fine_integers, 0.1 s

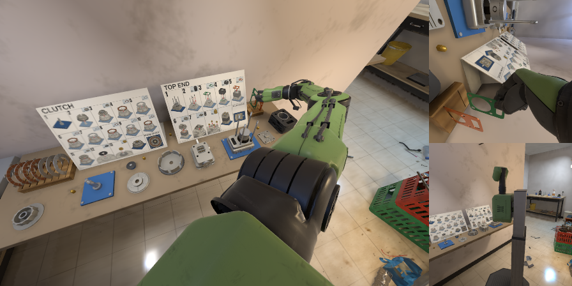R 357 -721 143, 76 -37 -53, 47 88 5, 0, tips 16 40 124, 23 51 125, 9 50 125, -10 34 66. Base. Head -49 54. Camera 98 -55 640, 38 -44 -81, -75 -66 0
35659,-72148,14298,5443,20681,-2319,0,1648,4017,12389,2342,5088,12512,851,5019,12511,-975,3386,6573,0,0,0,-8496,9494

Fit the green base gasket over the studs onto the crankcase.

35599,-72199,14767,5450,20681,-2312,58,1833,6426,11264,2015,3843,11947,441,3758,11794,-979,3419,6553,0,0,1,-8480,9496
